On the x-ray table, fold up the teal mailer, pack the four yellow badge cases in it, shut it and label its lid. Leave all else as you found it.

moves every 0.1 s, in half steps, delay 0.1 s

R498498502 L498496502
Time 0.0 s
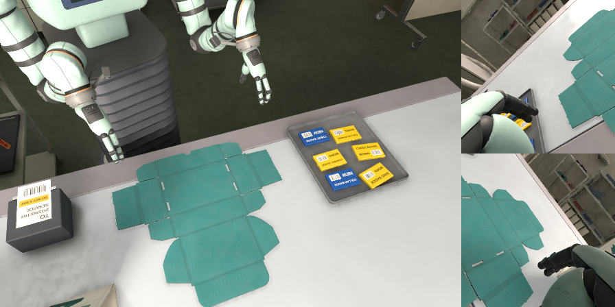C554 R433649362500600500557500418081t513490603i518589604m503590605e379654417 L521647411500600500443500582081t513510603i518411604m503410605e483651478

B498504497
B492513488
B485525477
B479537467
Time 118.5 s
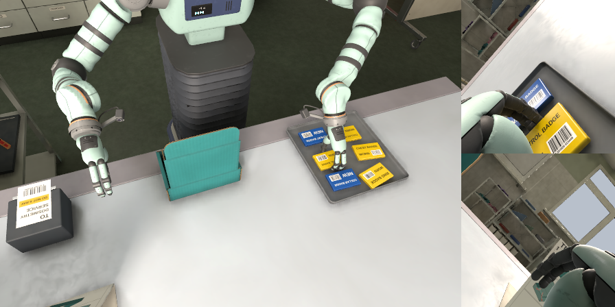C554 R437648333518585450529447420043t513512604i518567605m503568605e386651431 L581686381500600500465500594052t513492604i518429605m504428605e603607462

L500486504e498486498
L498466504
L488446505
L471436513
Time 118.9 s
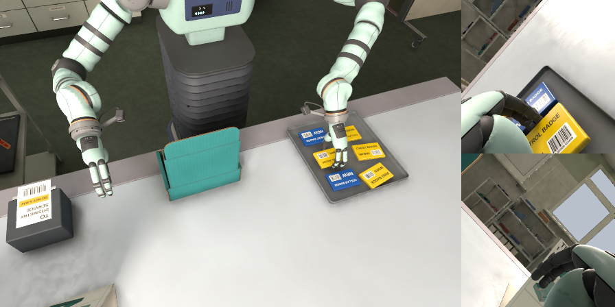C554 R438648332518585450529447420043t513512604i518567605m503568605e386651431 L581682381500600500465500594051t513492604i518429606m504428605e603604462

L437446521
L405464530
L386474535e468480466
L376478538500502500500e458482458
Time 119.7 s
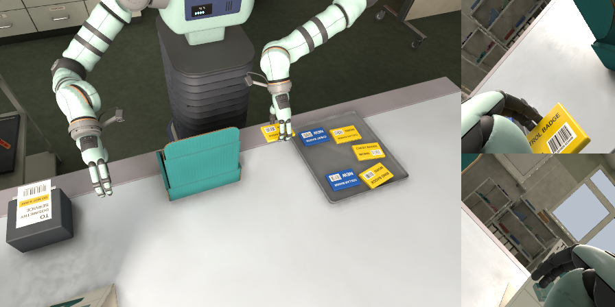C554 R437648333518585450529447420043t513512604i518567605m503568605e386651431 L537668394500600500465501594051t513492604i518429606m504428605e590593451

L377484518502502500500
L382488498
L385492479
L388496463
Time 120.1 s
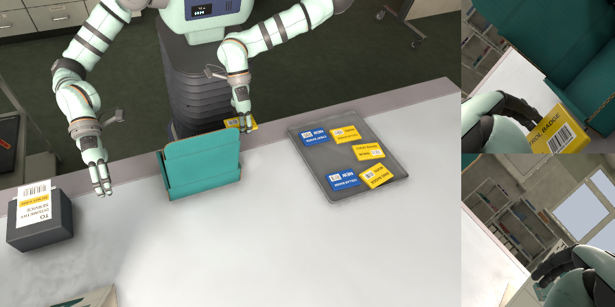C554 R437648333518585450529447420043t513512604i518567605m503568605e386651431 L510665396501600501466500594051t513492604i518429606m504428605e570591440

L400500449
L419502440
L445506427
L466508416
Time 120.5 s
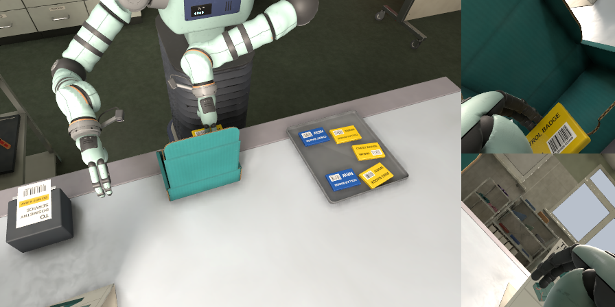C554 R437648333518585450529447420043t513512604i518567605m503568605e386651431 L487666381501600502466499594051t513492604i518429606m504428605e543599435

L479508429
L488506449
L497502474
hold
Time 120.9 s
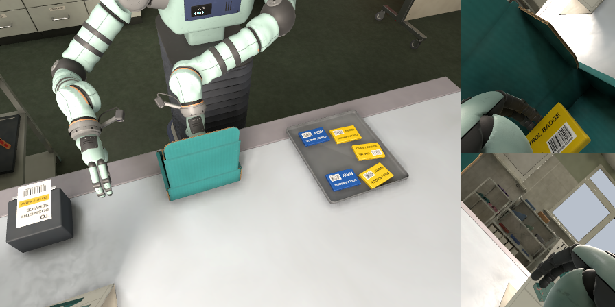C554 R437648333518585450529447420043t513512604i518567605m503568605e386651431 L483669370501600502466499594051t513492604i518429606m504428605e535605435

hold
L504496500498500502500
hold
L504500502
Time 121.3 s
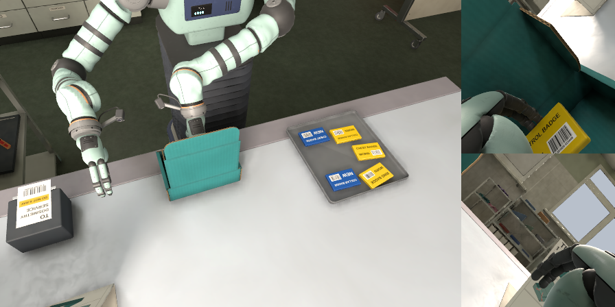C554 R437648333518585450529447420043t513512604i518567605m503568605e386651431 L484668369500600500466500594051t513492604i518429606m504428605e534605435

L504510504
L502524504
L502546504
L500562504498500500500
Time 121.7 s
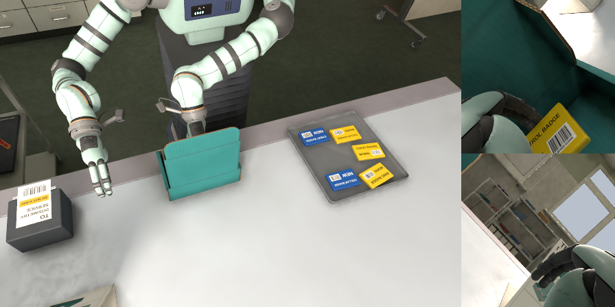C554 R437648333518585450529447420043t513512604i518567605m503568605e386651431 L484675369500600500466500594051t513492604i518429606m504428605e534610436

L502556504
L502544504e490544508
L502528502
L502514504t502489499i499508499m500504499
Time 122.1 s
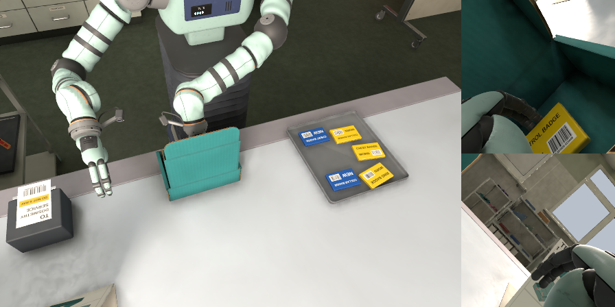C554 R437648333518585450529447420043t513512604i518567605m503568605e386651431 L484685369500600500466500594051t513492604i518429606m504428605e532617437

L502504504t501496500i500503500m500501500
Lt500501500i500499500m500499500
Li500499500m500498500
Lt500502500i500498500m500498500
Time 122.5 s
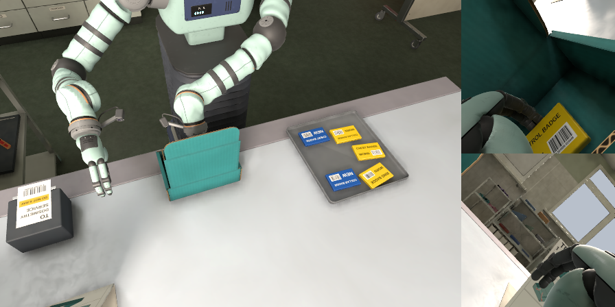C554 R437648333518585450529447420043t513512604i518567605m503568605e386651431 L484686370500600499466501594054t513494604i518428606m504427605e531618437

Lt500502500i500497500m500497500
Lt500507500i500493500m500493500
Lt499509500i500491500m500492501
Lt499509500i500492500m500492501
Li500498500
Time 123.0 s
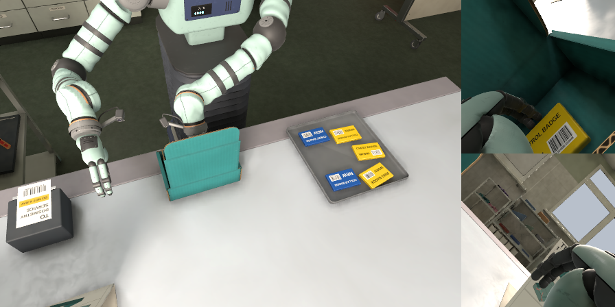C554 R437648333518585450529447420043t513512604i518567605m503568605e386651431 L484686370500600499466501594066t513500605i518420606m504423605e531618437

Lt500501500i500502500m500493500
Li499500500m500499500
Lt500493501i500502500m500504500
Lt501488501i500505501m500507500
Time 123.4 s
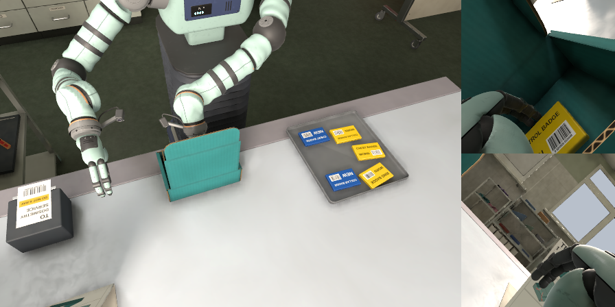C554 R437648333518585450529447420043t513512604i518567605m503568605e386651430 L484686369500600499466501594072t512503604i518419606m504418605e531618437

Lt501485501i500508501m500507500
L502496504
L502478502i500505500
L502456504t500496500i500502500m500500501
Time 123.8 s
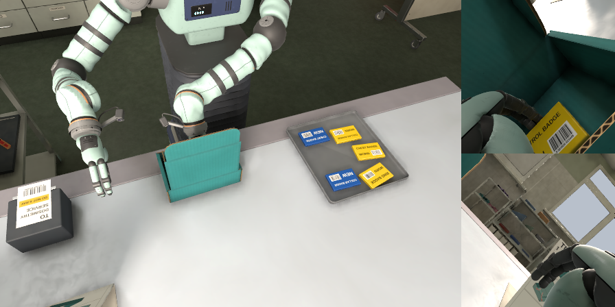C554 R437648333518585450529447420043t513512604i518567605m503568605e386651431 L484686370500600500466500594054t513492606i518426606m504425605e531618437

L500428510t499506499i500497499m500501500
L501412522t499507499i500496499m500501500
L510424547e542442492
L527448571t500505499m500496500e560444495
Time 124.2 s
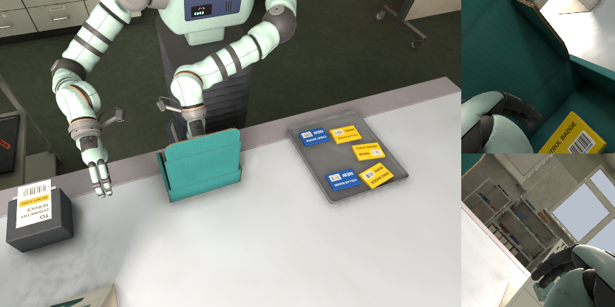C554 R437648333518585450529447420043t513512604i518567605m503568605e386651431 L484671373500600499466501594060t513496605i518423606m504425605e536610435

L548468584i500499500m500495500
L570484589m500496500
L594492577t500501500
L613496559
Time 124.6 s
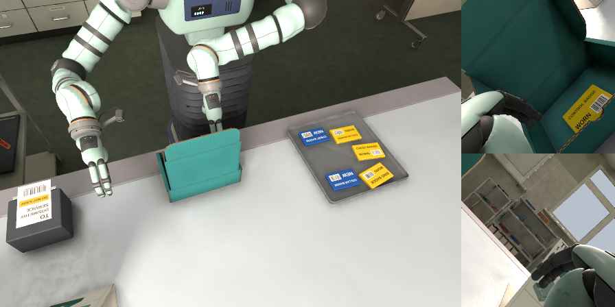C554 R437648333518585450529447420043t513512604i518567605m503568605e386651430 L499665392500600498466502594067t512500604i518421605m504421605e559597436

L620500542
L621500526502498500500
L620504502502496500500
L619506482502494498500
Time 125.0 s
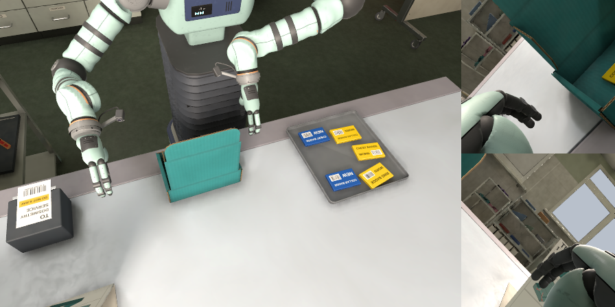C554 R437648333518585450529447420043t513512604i518567605m503568605e386651431 L522665397499600499466501594067t512500604i518421605m504421605e578596443

L618506470502494498500
L616506465500494500500
L616504463500494500500
L616504463500494498500e540506538
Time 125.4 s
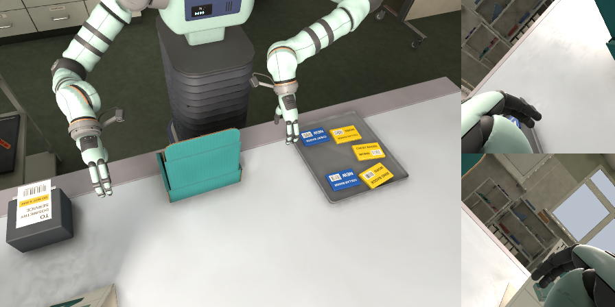C554 R437648333518585450529447420043t513512604i518567605m503568605e386651431 L547667390499600500462500592067t512500604i518421605m504421605e594598453

L616504463e531504531
L616504463498496500500
L616504463498494500500
L614506463500494500500
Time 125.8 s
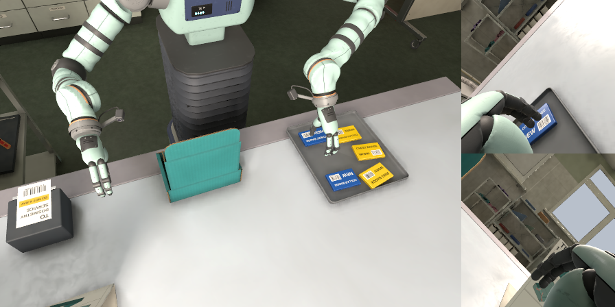C554 R437648333518585450529447420043t513512604i518567605m503568605e386651431 L573669381499600500458500591067t512500604i518421605m504421605e602599461

L614504463500494500500
L614504463498494498500
L614506463498494498500
L610504465498494500500
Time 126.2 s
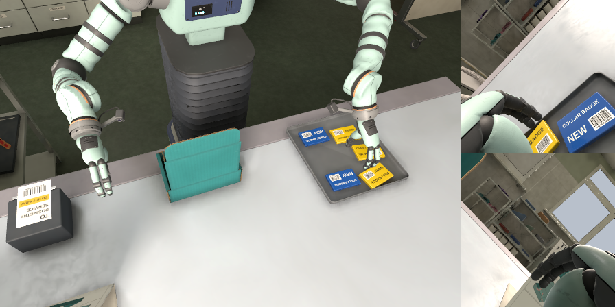C554 R437648333518585450529447420043t513512604i518567605m503568605e386651431 L599670372500600500454500589067t512500604i518421605m504421605e604603463

L587504472
L559502481498498498500
L528500491
hold
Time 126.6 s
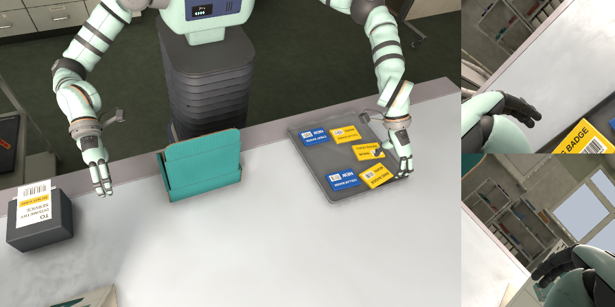C554 R438648333518585450529447420043t513512604i518567605m503568605e386651431 L616672366500600500452500588067t512500604i518421605m504421605e601609460

L498496502
hold
L498498504
L494506506502498502500
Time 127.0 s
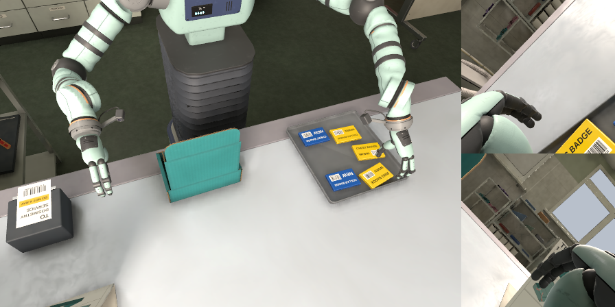C554 R437648333518585450529447420043t513512604i518567605m503568605e386651431 L617672366500600500452500588067t512500604i518421605m504421605e601609459

L488516509506496504500
L481530515512496507500
L477540519514494507500e483516483
L481534517512494507500e485512485
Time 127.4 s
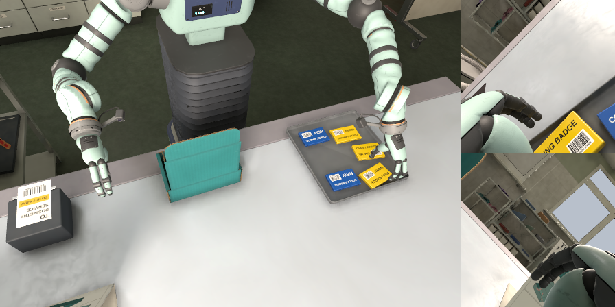C554 R437648333518585450529447420043t513512604i518567605m503568605e386651431 L614677368496600506450493586067t512500604i518421605m504421605e600611458

L485522511508498504500e486514489
L492516508
L498512506
hold
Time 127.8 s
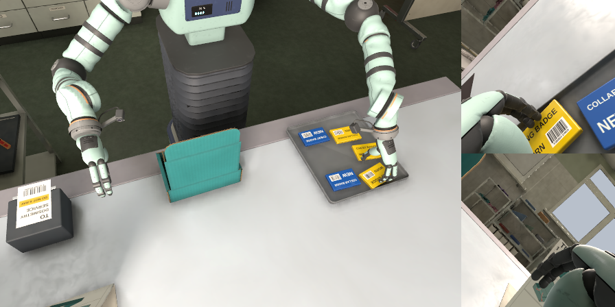C554 R437648333518585450529447420043t513512604i518567605m503568605e386651431 L611683370494599510448488585067t512500604i518421605m504421605e598613457

L498504506
L496504510
L493504516m500501501
L491504520
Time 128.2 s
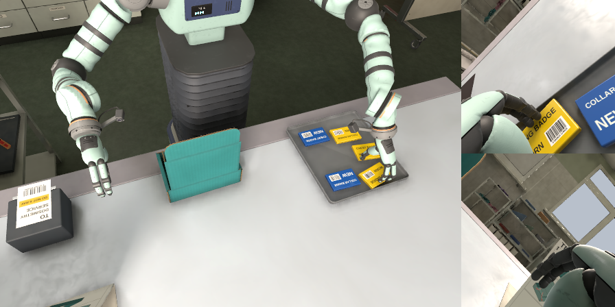C554 R437648333518585450529447420043t513512604i518567605m503568605e386651431 L610683371494599509448489585068t512500604i518420605m504420604e598613457

L491504520
L491504518
L493502514i500501500
L498492508
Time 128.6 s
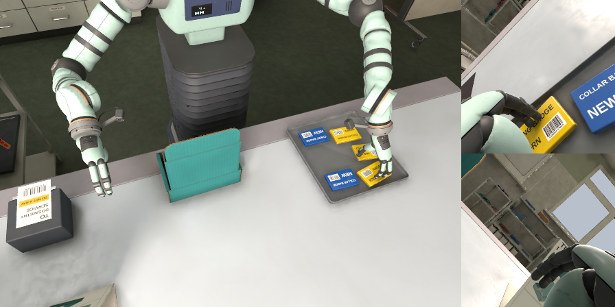C554 R437648333518585450529447420043t513512604i518567605m503568605e386651431 L609683374495599509448489585068t512500604i518421605m504420605e601612460

L502478502500498500500m499502501
L506456494492498496500m500501501
L508444490486500493500m500499500
L506452490486500493500m500499499
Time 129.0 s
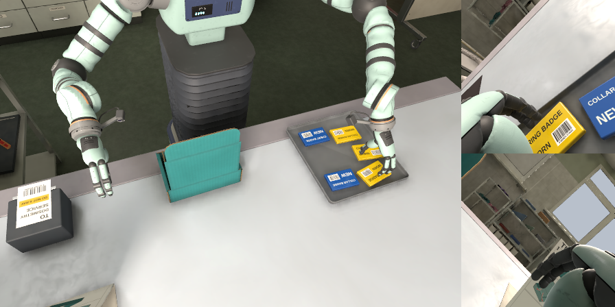C554 R438648332518585450529447420043t513512604i518567605m503568605e386651431 L610677373497600506448493585067t512500604i518421605m503421606e603609461

L506468494490500494500
L504484498
hold
hold
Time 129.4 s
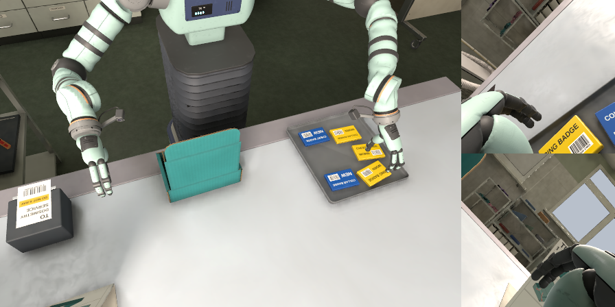C554 R437648333518585450529447420043t513512604i518567605m503568605e386651431 L611671371500600500448500585067t512500604i518421605m503421605e604606463

hold
L504512500500502500500t500498500m500501500
L508530498500506500500t500499500i500501500m500502500
L512546499500508500500e487530487
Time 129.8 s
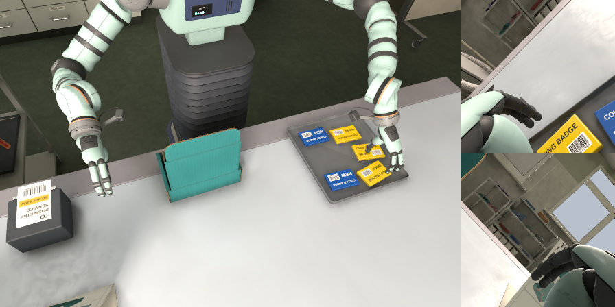C554 R437648333518585450529447420043t513512604i518567605m503568605e386651431 L612675371500600500449500586065t512499604i518422605m503421605e603608462

L512552497500506500500e483534485
L508542498498504500500e487532487
L502528502
L500516504
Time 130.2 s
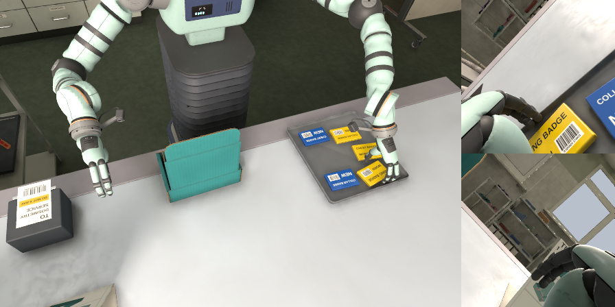C554 R438648333518585450529447420043t513512604i518567605m503568605e386651431 L614684370500600500452500588065t512499604i518422605m503422605e601613460

L498510504
hold
hold
Lm501500501
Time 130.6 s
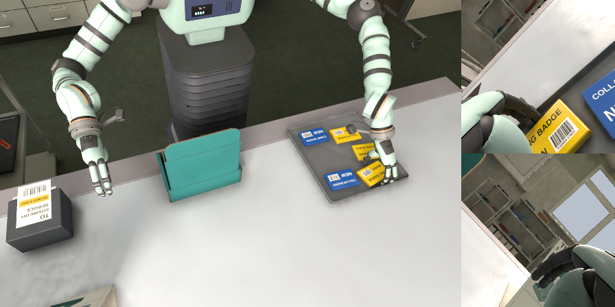C554 R437648333518585450529447420043t513512604i518567605m503568605e386651431 L613686370500600499452501588065t512499604i518422605m503422605e601615460

Lt500494500i500505500m500505501
hold
Lt500494500i500505500m500505500
L500500504t500494500i500505500m500505500
Li500505500m501505500
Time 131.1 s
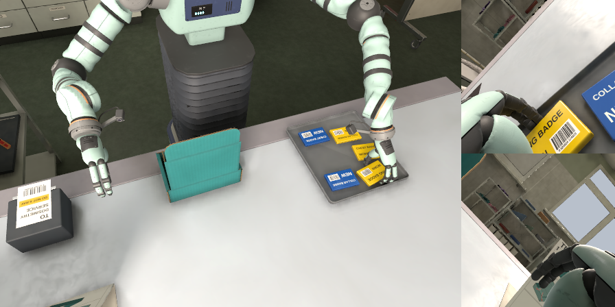C554 R437648333518585450529447420043t513512604i518567605m503568605e386651431 L613686370500600499452501588056t512494604i518427605m503425605e601615460

Lt500499500i500499500m500505500
Li500499500m500505500
Lm500502500
Lt500494500i500504500m500501500
Lt501488500i500508500m500503500
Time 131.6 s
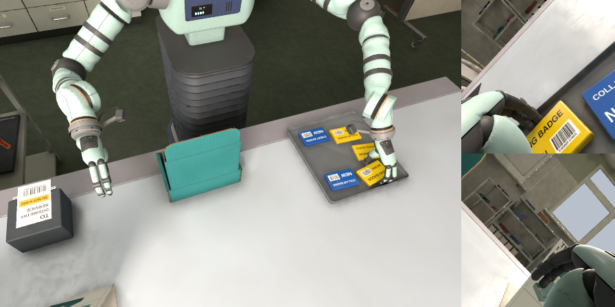C554 R437648333518585450529447420043t513512604i518567605m503568605e386651431 L613686370500600499453501588054t512494604i518428605m503428605e601615460

Lt501484499i500510500m500504500
Lm500505500
Lt501485499m500505500
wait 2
L500482504
L498464504
L486446507
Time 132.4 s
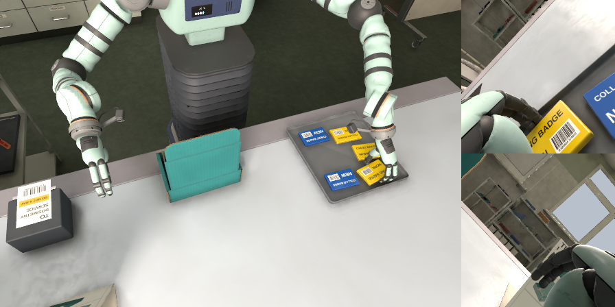C554 R438648333518585450529447420043t513512604i518567605m503568605e386651431 L614684370500600500452500588051t513492605i518428606m503428605e601614460

L467438512
L433448523500502500500
L398466533502504500500
L380480538502506500500e500472502
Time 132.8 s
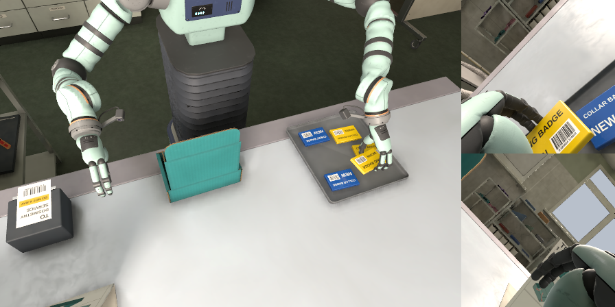C554 R437648333518585450529447420043t513512604i518567605m503568605e386651431 L603673373500600499453501588051t513492605i518428606m503428605e605606464

L372486540500506502500e492476492
L370486542502506502500
L368486544502506500500
L368486542502506500500
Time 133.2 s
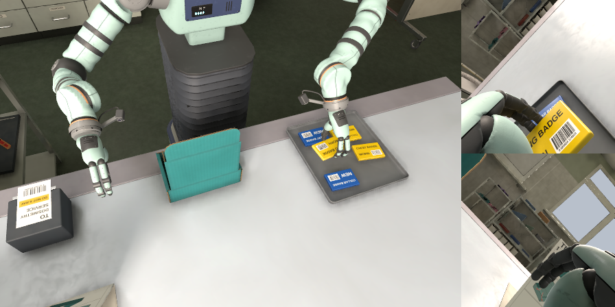C554 R437648333518585450529447420043t513512604i518567605m503568605e386651431 L575670382500600500457501590051t513492605i518428606m503428605e604600463

L368486542502506502500
L368486542502506502500
L370486542500506500500e442486449
L370486540500506500500e429484445
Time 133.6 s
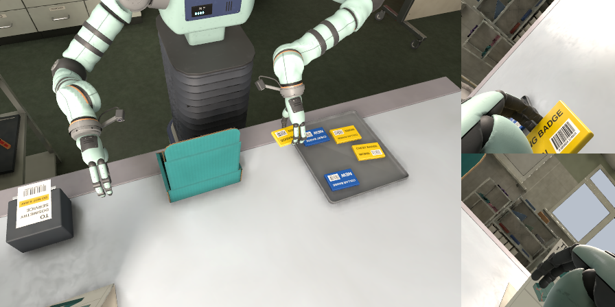C554 R437648333518585450529447420043t513512604i518567605m503568605e386651431 L545667391500600500461500592051t513492605i518428606m503428605e596598455

L370486536502506502500e420488446
L375488522502504502500
L378490504500504500500
L381494482
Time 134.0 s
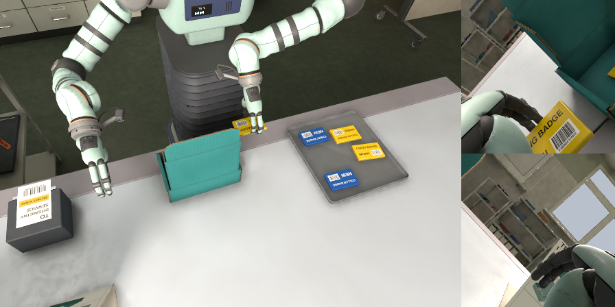C554 R437648333518585450529447420043t513512604i518567605m503568605e386651431 L514665396500600500465500594051t513492605i518428606m503428605e572595440

L386496465
L398498451
L413502440t500486499i499510499m501506499
L439506425
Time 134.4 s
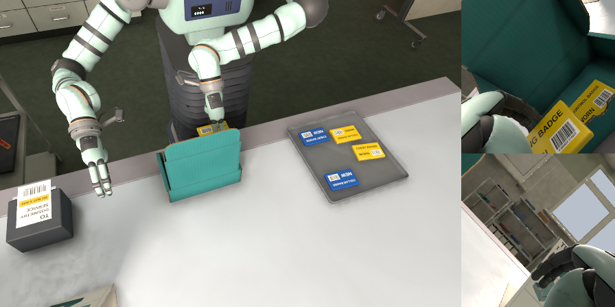C554 R437648333518585450529447420043t513512604i518567605m503568605e386651431 L492665387501600501465500594051t513492605i518428606m503428605e554598435

L464510416
L479508427
L488506447
L497502472
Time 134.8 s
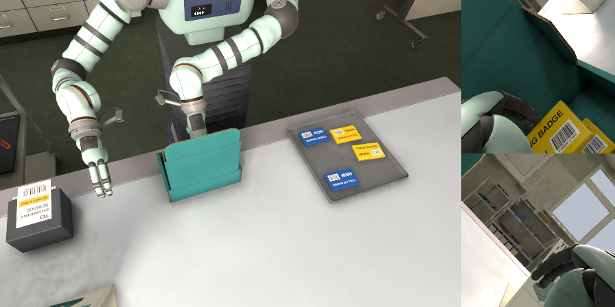C554 R437648333518585450529447420043t513512604i518567605m503568605e386651431 L484668371500600501465499594051t512493605i518429605m504429605e537606435

hold
hold
hold
hold
